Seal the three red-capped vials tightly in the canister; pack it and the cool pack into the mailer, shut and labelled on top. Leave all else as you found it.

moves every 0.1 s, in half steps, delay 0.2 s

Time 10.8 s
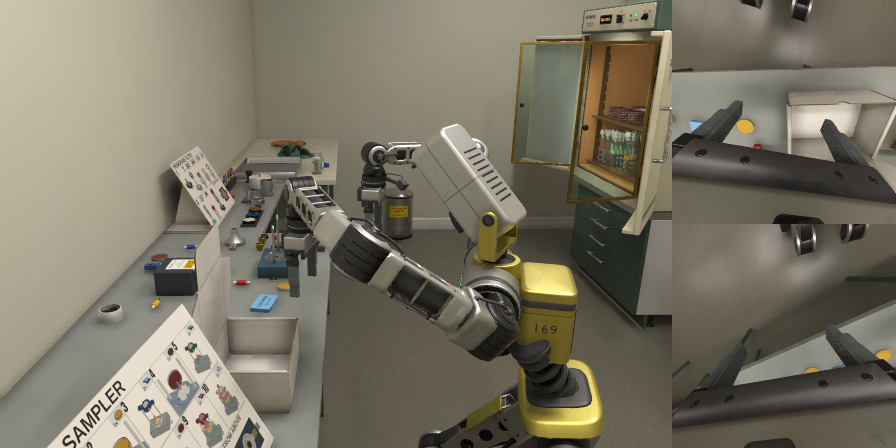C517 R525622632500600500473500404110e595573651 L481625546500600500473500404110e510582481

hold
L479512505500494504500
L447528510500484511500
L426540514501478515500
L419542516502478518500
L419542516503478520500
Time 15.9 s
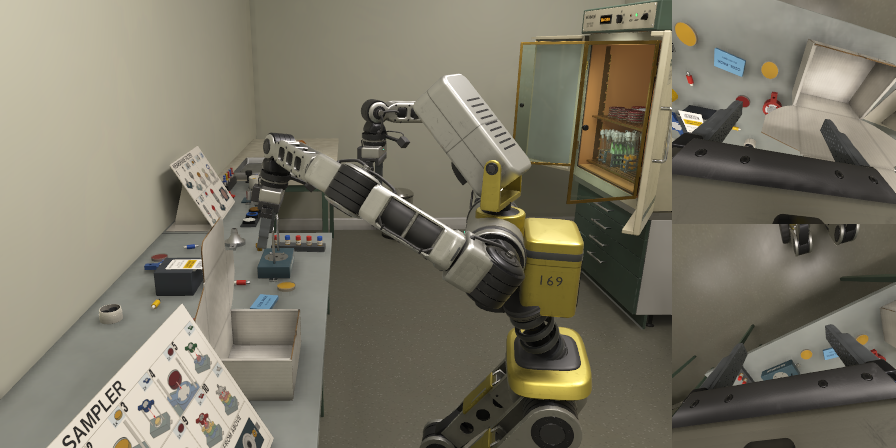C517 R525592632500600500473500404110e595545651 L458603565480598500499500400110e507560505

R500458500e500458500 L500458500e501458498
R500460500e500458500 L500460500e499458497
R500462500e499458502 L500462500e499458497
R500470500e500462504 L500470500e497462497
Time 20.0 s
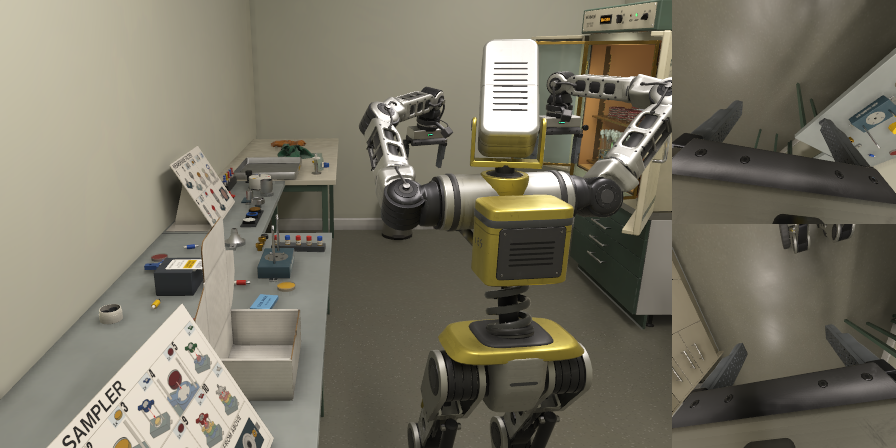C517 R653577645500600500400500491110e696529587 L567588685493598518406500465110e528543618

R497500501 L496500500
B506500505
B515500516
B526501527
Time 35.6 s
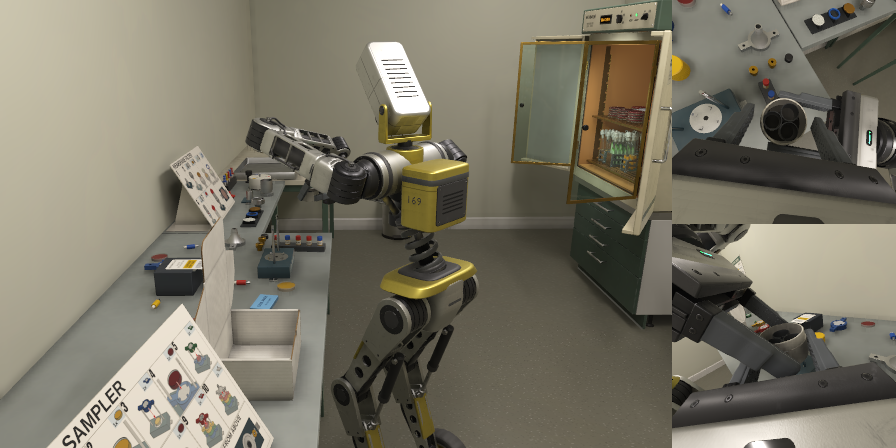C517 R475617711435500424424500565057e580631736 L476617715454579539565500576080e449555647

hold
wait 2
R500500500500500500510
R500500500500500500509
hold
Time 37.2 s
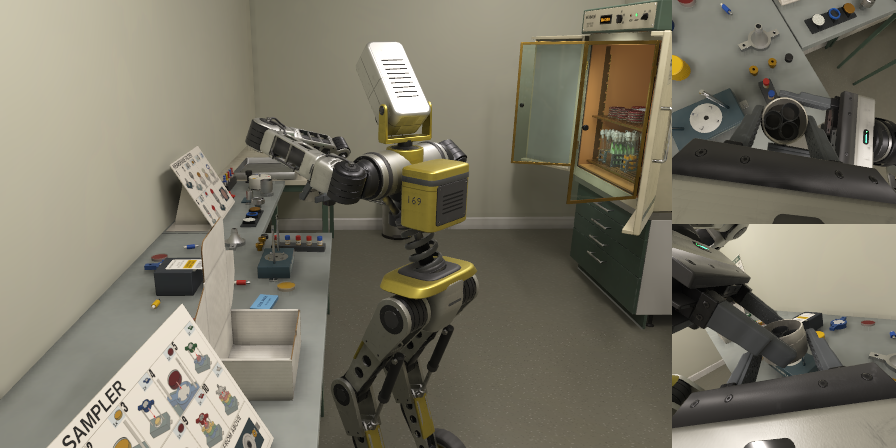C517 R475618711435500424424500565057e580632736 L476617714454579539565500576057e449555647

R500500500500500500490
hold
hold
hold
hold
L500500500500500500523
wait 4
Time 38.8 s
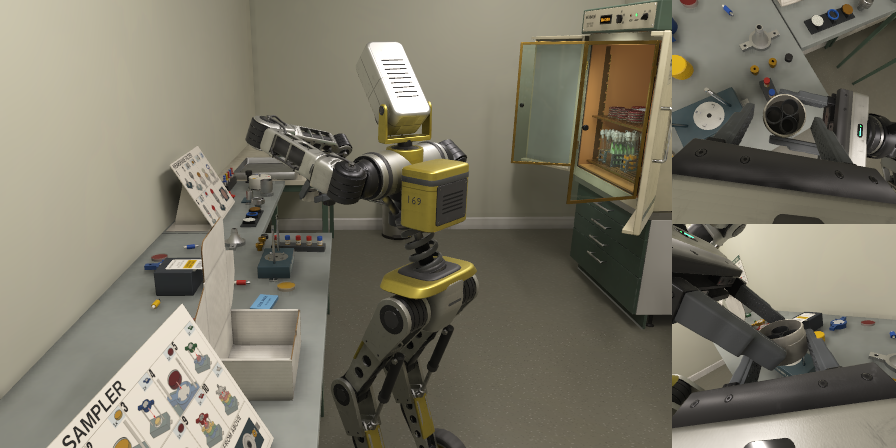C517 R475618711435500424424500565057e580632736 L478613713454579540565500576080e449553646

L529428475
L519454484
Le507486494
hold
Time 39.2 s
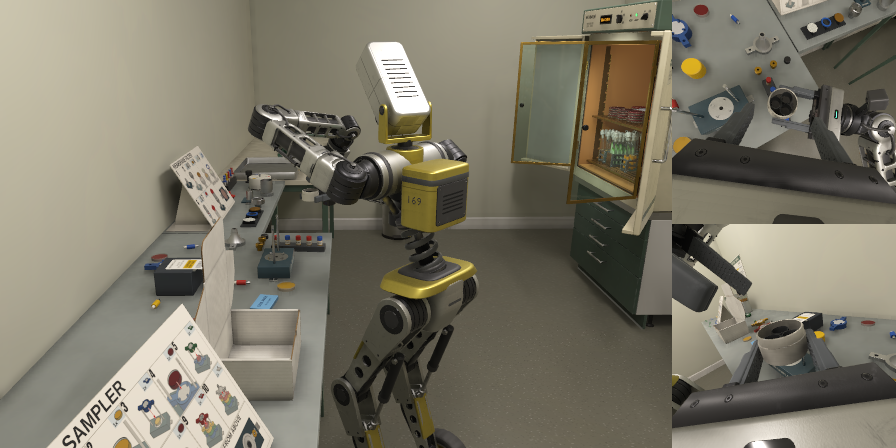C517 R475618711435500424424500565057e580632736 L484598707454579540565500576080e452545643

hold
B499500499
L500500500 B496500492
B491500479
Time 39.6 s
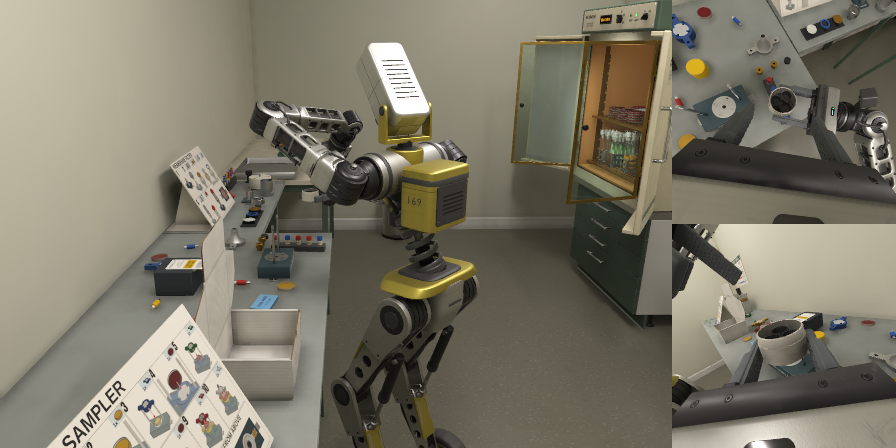C517 R475618711435500424424500565057e580632736 L485596707454579539565500576080e453543643

B485501464
R504500501 L502498501500502500500 B479501451
L502498501 B474501440
B471501433
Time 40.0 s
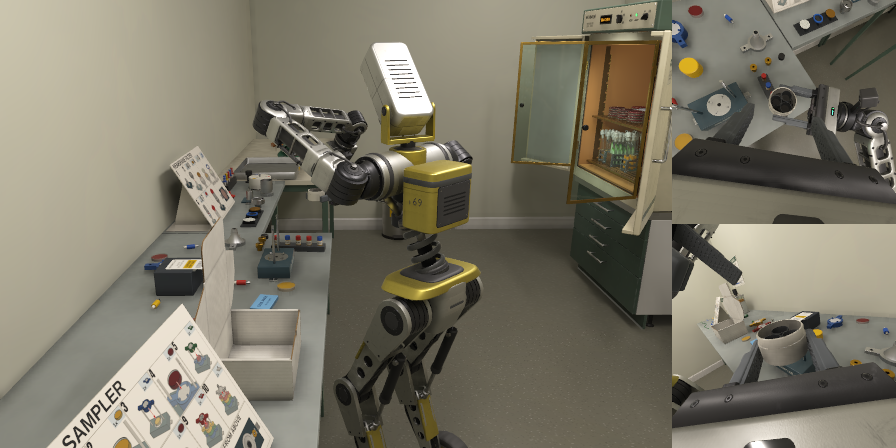C517 R482618713430500428428500570057e588632732 L492596708456580542569500572080e456543646

R503498499 L503500499 B469502429
B469502428
B470502430
B473502436
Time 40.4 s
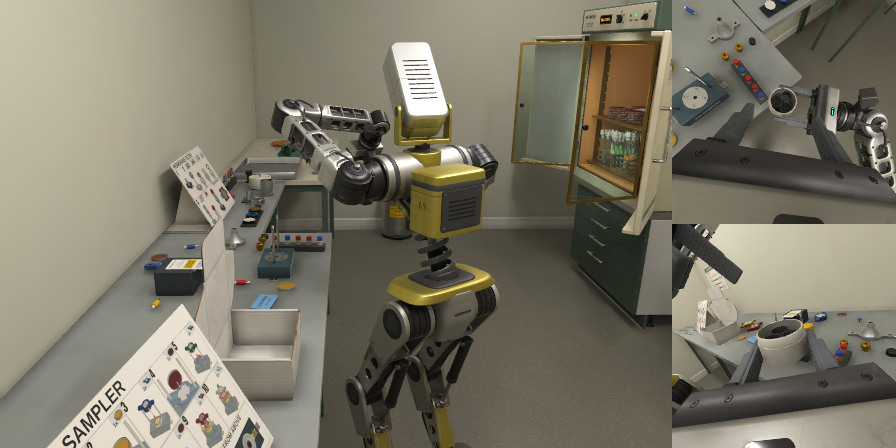C517 R507618716418500443443500582057e614632714 L515596710466580550582500557080e467544655

B477502446
B482501457
B488500471
R497500501 B494500486
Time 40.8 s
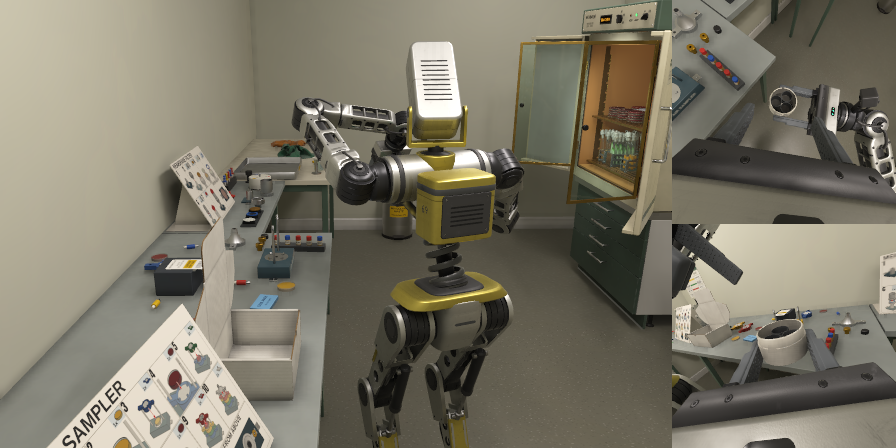C517 R531618714408500460460500592057e636632691 L538596706476580556592500540080e480544662

R496502500 L497500501
hold
hold
hold
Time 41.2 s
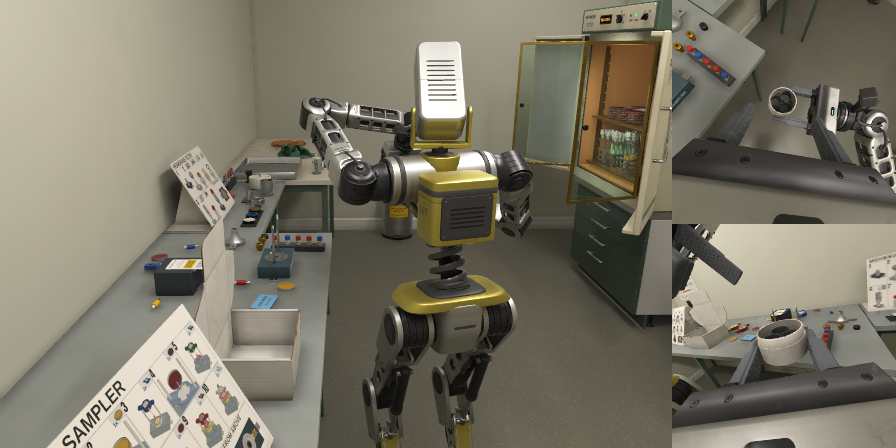C517 R537618713406500465465500594057e641632684 L544596704479580557594500535080e484544664

hold
hold
R470508484 L453496512484526507460
R440516466 L405496523471552514460
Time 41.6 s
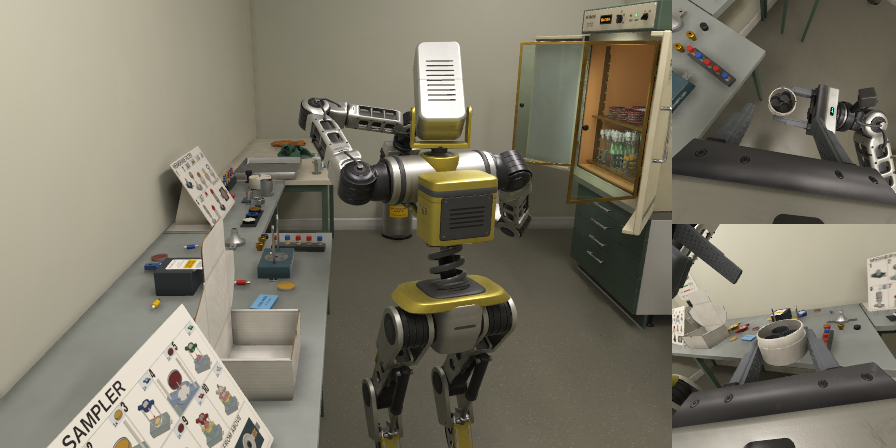C517 R537618713406500465465500594057e641632685 L543596704479580557594500535080e484544664

R423520460 L380512528467562513471
R427520461 L389532528470564512500
R432520461 L396548526475564510500
R430518460 L398560525477564508500
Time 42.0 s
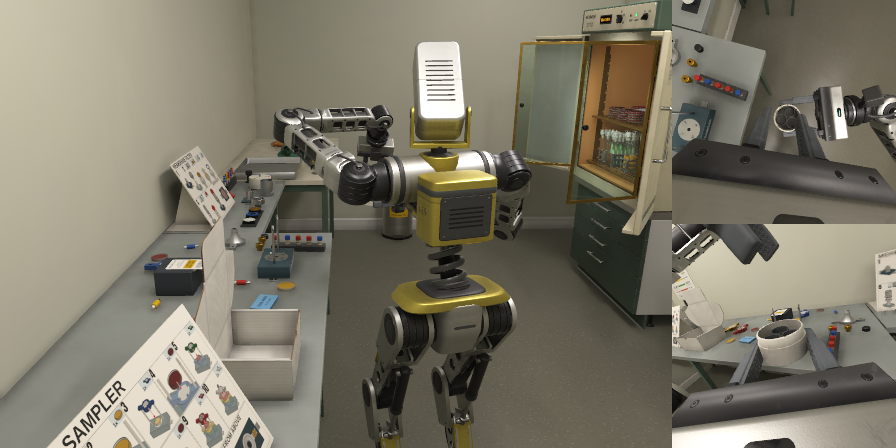C517 R524622706406500465465500594057e635634684 L524597709491588546599511498034e466550656

R430518460 L401568524481562505500
R431518463 L405572523483560504500
R431520463 L410578521487558501500
R430520460 L415584521487556499500
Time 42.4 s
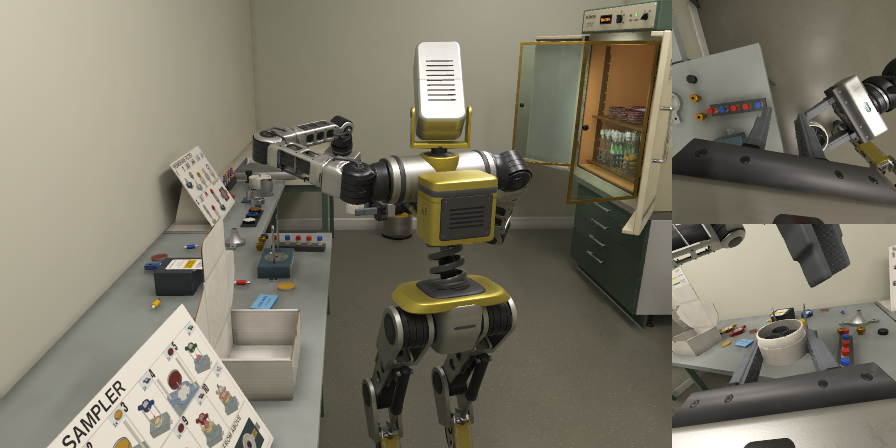C517 R509626697406500465465500594057e625637683 L503611714505595531587511453034e452564645

R430520460 L419588520490552498500e491542495
R429520462 L424594518493550497500e499538504
R429520462 L430598516493546495500
R435518464 L439594515495540496500
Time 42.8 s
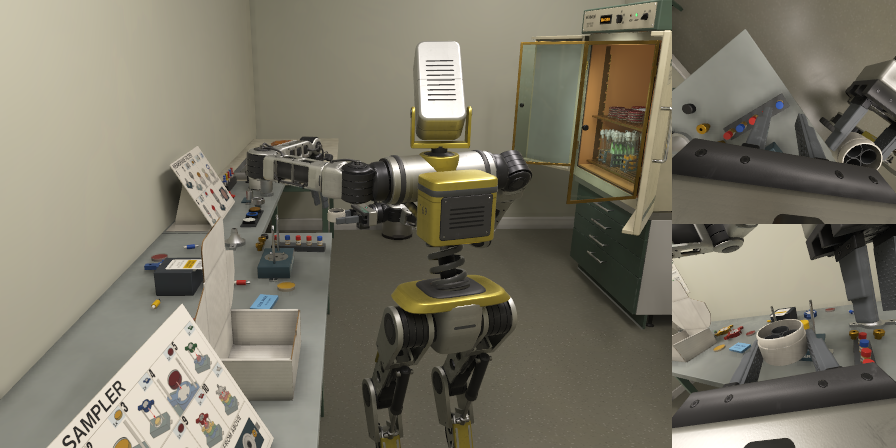C517 R494630689406500465465500594057e613639680 L484629719517597518562504422034e448574642

R460510476 L462558509498526499500
L488520504500510500500
hold
hold
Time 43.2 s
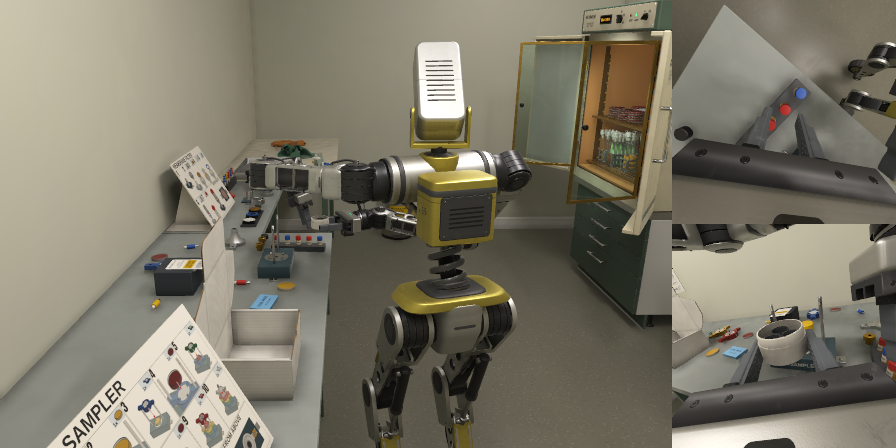C517 R483633682406500465465500594057e602639677 L474645721523597510542500409034e449583645

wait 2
L500498500
hold
L500498500
hold
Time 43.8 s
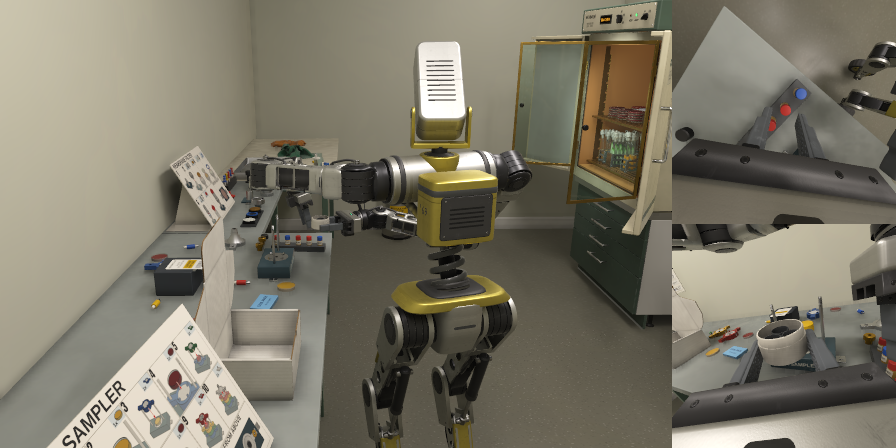C517 R483633682406500465465500594057e602639677 L474645721523597511542500409034e449583645

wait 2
L500526494
L502550490500502500500
L501554492
L501540498
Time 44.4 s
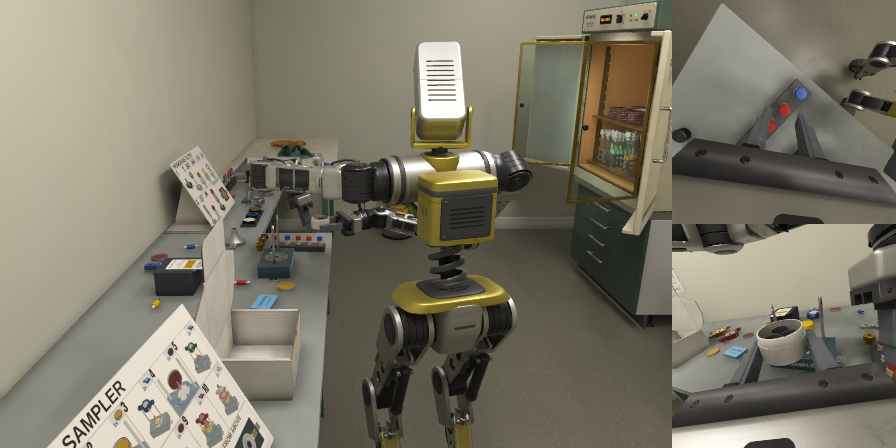C517 R483633682406500465465500594057e602639677 L474648720523597510542500409034e449583645

L500528500
L500520500
hold
hold
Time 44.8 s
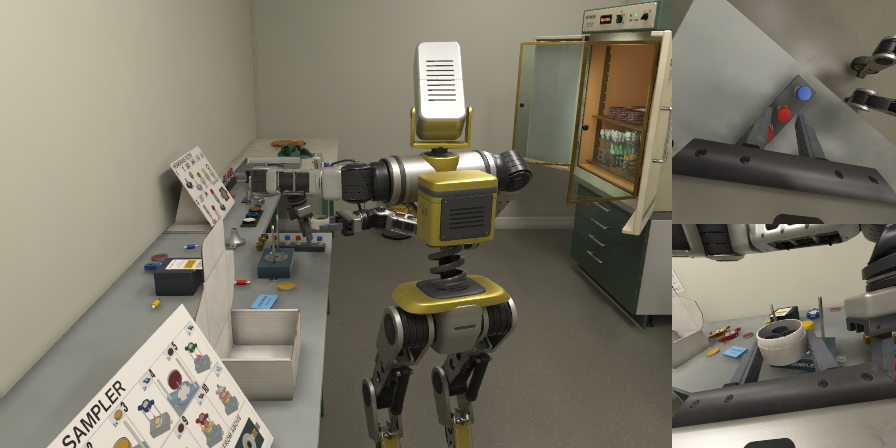C517 R483633682406500465465500594057e602639677 L474656720523597510541500409034e450587645

L500500500
L500500500500500500480
hold
hold
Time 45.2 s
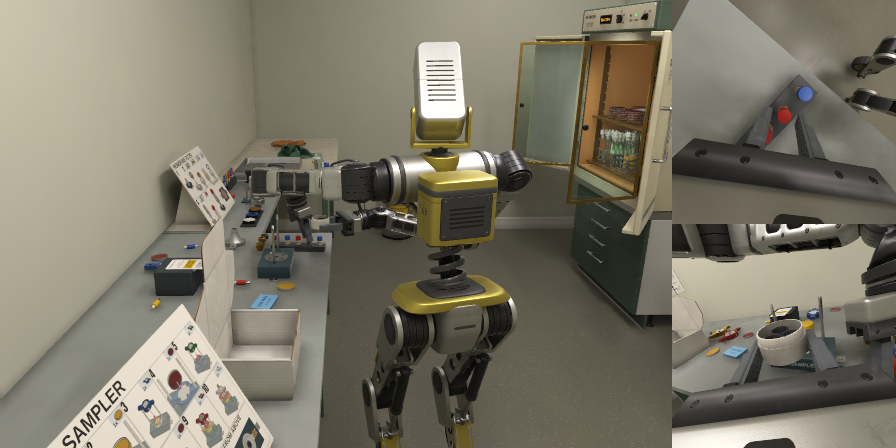C517 R483633682406500465465500594057e602639677 L474657720523597510541500409031e450588645

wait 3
L500480500
L500458500
R500500500 L500434500
L501418498500502500500
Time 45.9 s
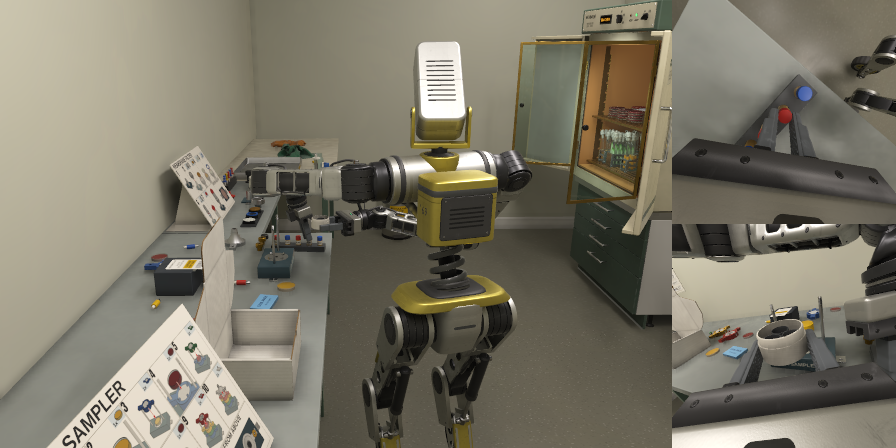C517 R483633682406500465465500594057e602639677 L474656720523597510541500409017e449587645

L504402489499510502500
L509394478499520502500e494452489
L511392466499528502500
L515392456497536503500
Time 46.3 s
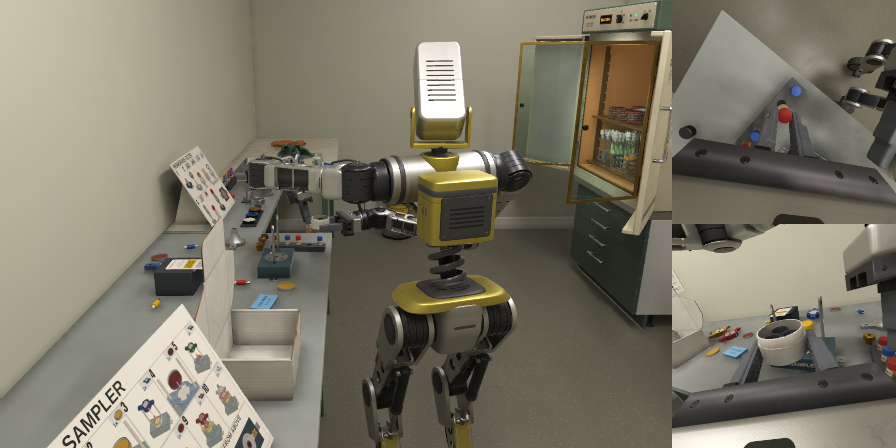C517 R483633682406500465465500594057e602639677 L474639719522597510538501408017e448581643

L518396447497546503500
L522400442499554502500
L524412432498560499500
L527426425496566499500
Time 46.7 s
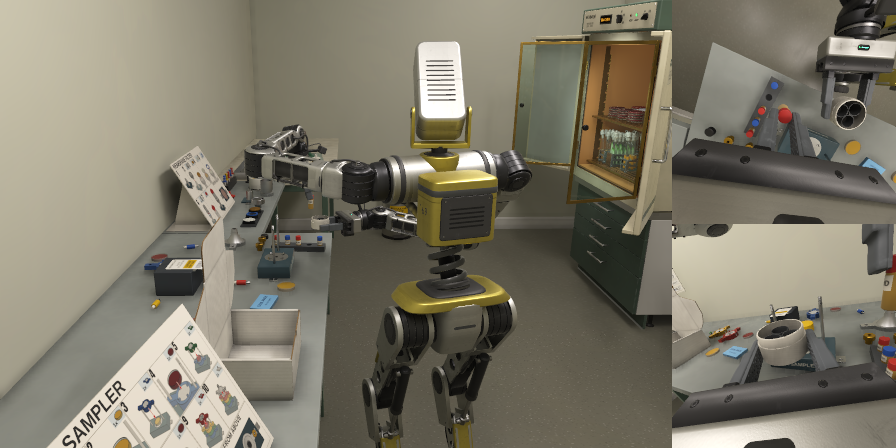C517 R483633682406500465465500594057e602639677 L477615710522598503513500401017e447571639

L528462421497570497500
L526502427498566495500e489502474
L517544451498544495500
L509566478499520497500
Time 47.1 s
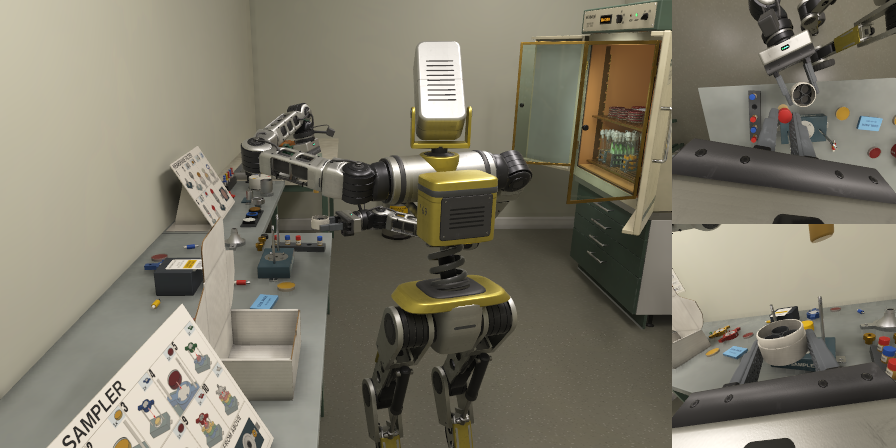C517 R483633682406500465465500594057e602639677 L483600694521597492465500406017e445567635

L503550493498508499500
L501518498500502500500
hold
hold
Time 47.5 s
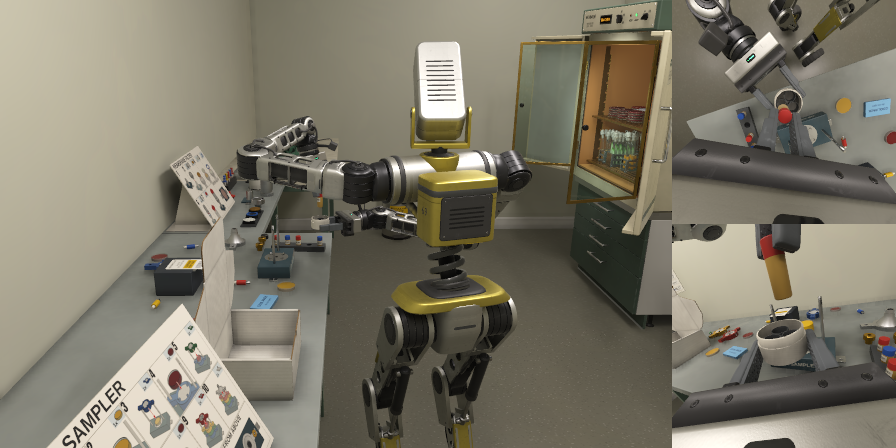C517 R483633682406500465465500594057e602639677 L485610687521597487447500415017e443571631

L500518500
L502536501
L502540501
L500534500
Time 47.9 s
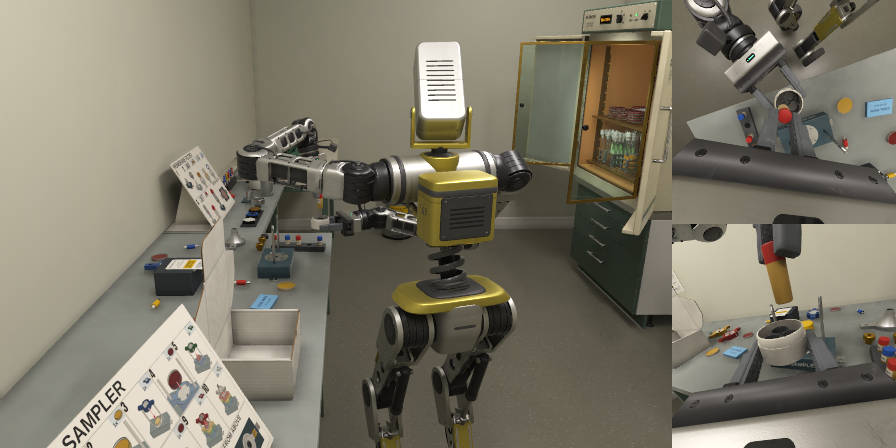C517 R483633682406500465465500594057e602639677 L486612687521597487446500416017e443572631

L500530500
L500528500
L500526500
L500524500
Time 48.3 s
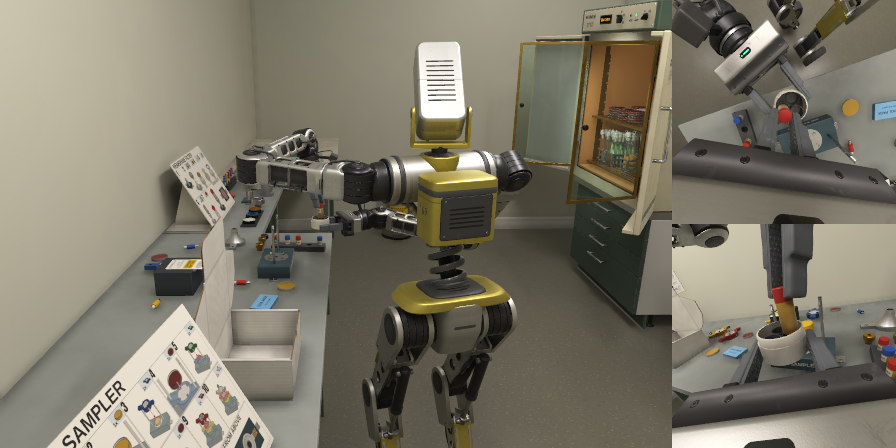C517 R483633682406500465465500594057e602639677 L486620687521597487446500416017e442575630

L500514500
L500504500
L500500500
hold
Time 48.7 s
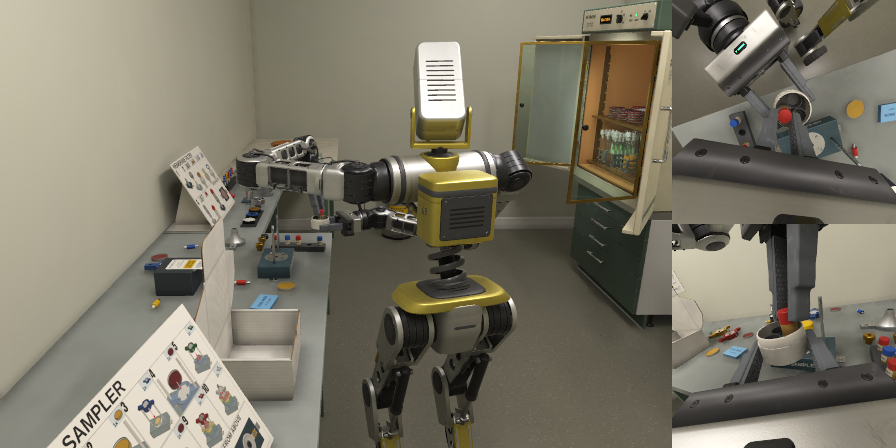C517 R483633682406500465465500594057e602639677 L486624687521597487446500416017e442576630

hold
hold
L500500500500500500510
L500500500500500500509
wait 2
L500486500
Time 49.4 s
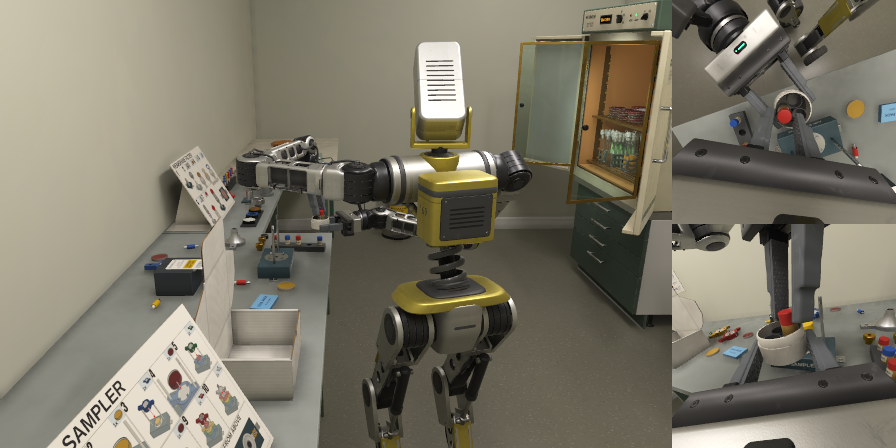C517 R483633682406500465465500594057e602639677 L486625687521597487446500416026e442576630

L500462500
L511438504500494494508
L529422513499482485500e505474508
L553428525497468473500e508478514
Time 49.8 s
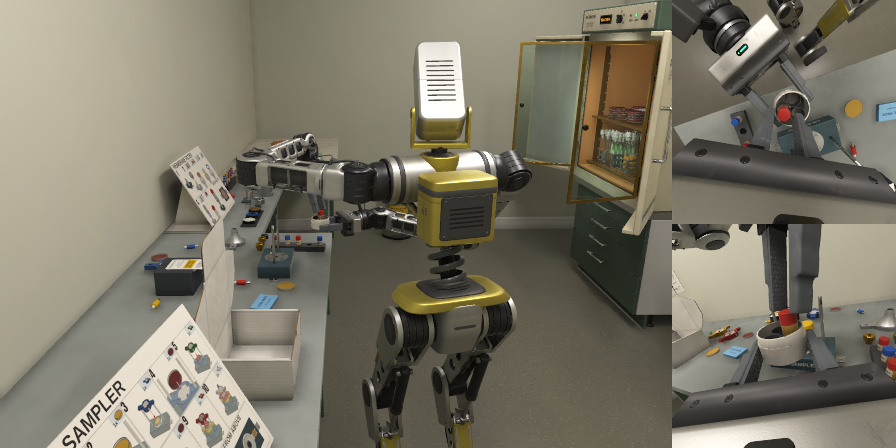C517 R483633682406500465465500594057e602639677 L486621687521597487446500416026e442575630

L574452535494456461500e506494513
L580468542490448453500
L577466545485446451500
L570458546483446450500
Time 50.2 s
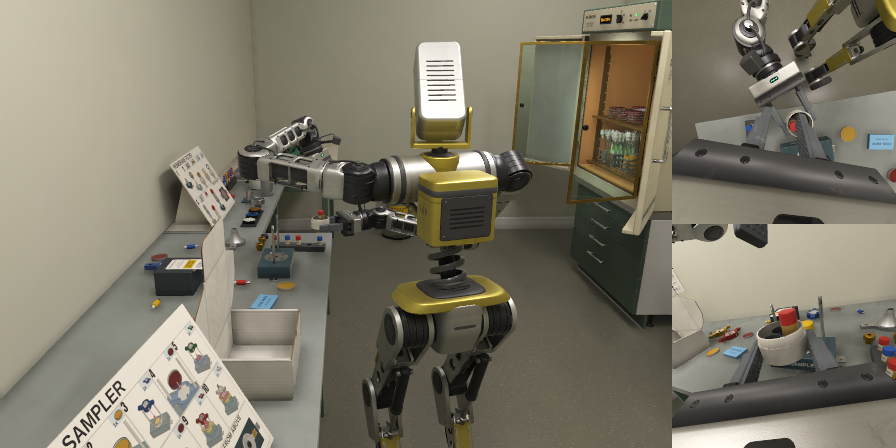C517 R483633682406500465465500594057e602639677 L496607692541591492467507406034e444572633

L562454550480448452500
L551452550476448452500
L544450553471450452500
L535446554471452452500
